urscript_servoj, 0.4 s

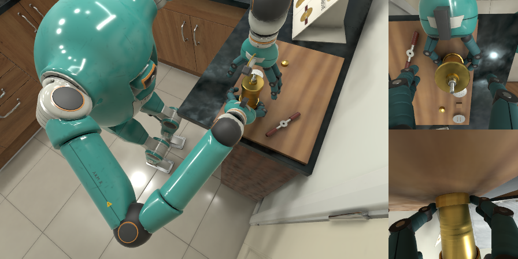R joints 79 53 -44 112 90 -49 -105, 495 41 853, 9 84 -54, -98 16 8, 66, tips 0 -38 145, 12 37 148, -12 51 147. L joints 130 51 -76 98 -74 94 -117, 494 46 934, 1 -1 -100, -97 22 -1, 126, tips 0 74 146, 12 -73 147, -12 -73 147. Torso joints 344. Base. Camera 519 -351 1407, -25 38 -89, 93 36 -11
servoj([1.3830, 0.9326, -0.7675, 1.9618, 1.5624, -0.8578, -1.8263]) # right
rq_move(122) # right
set_thumb([0.000, -0.038, 0.145]) # right
set_index([0.012, 0.037, 0.148]) # right
set_middle([-0.012, 0.051, 0.147]) # right
servoj([2.2728, 0.8955, -1.3298, 1.7019, -1.2901, 1.6331, -2.0428]) # left
rq_move(0) # left
set_thumb([0.000, 0.074, 0.146]) # left
set_index([0.012, -0.073, 0.147]) # left
set_middle([-0.012, -0.073, 0.147]) # left
set_torso([0.344])
set_base([0.000, 0.000, 0.0000])

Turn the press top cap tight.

servoj([1.3812, 0.9395, -0.7624, 1.9670, 1.5709, -0.8606, -1.8318]) # right
rq_move(121) # right
set_thumb([0.000, -0.040, 0.145]) # right
set_index([0.012, 0.038, 0.148]) # right
set_middle([-0.012, 0.052, 0.147]) # right
servoj([2.3066, 0.8973, -1.3316, 1.6825, -1.2620, 1.6505, -2.0516]) # left
rq_move(39) # left
set_thumb([0.000, 0.062, 0.146]) # left
set_index([0.012, -0.062, 0.147]) # left
set_middle([-0.012, -0.061, 0.147]) # left
